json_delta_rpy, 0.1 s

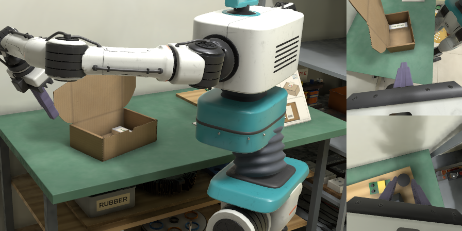R 410 -779 77, 18 -21 -96, -77 -64 0, 49. L 508 255 170, -9 -49 -87, -98 18 0, 0. Base. Camera -509 1312 707, 48 -81 -35, -85 -52 4

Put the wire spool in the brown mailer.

{"right": {"position": {"x": 0.0, "y": 0.0, "z": -5.0}}}
